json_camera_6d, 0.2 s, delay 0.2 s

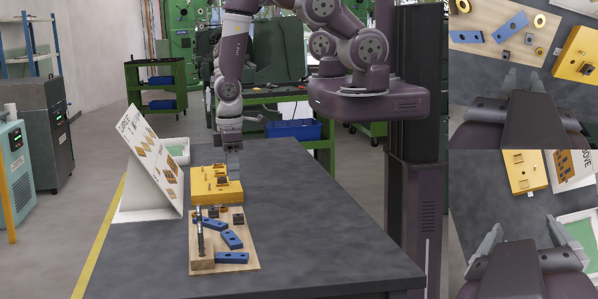R -3 -143 1843, 0 97 -26, -100 0 0, 94. L 23 63 1335, 7 97 24, -11 -23 97, 32. Base. Camera 506, -6 -97 -24
{"right": {"position": [-0.003, -0.143, 1.843], "rotation": [-0.002, -0.258, -0.966, -1.000, -0.002, 0.003], "gripper": 0.094}, "left": {"position": [0.023, 0.063, 1.335], "rotation": [-0.992, 0.090, -0.091, -0.109, -0.233, 0.966], "gripper": 0.032}, "base": [0.000, 0.000, 0.000]}

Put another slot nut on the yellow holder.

{"right": {"position": [-0.003, -0.143, 1.843], "rotation": [-0.002, -0.258, -0.966, -1.000, -0.002, 0.003], "gripper": 0.094}, "left": {"position": [-0.001, 0.080, 1.339], "rotation": [-0.990, 0.095, -0.101, -0.120, -0.230, 0.966], "gripper": 0.028}, "base": [0.000, 0.000, 0.000]}
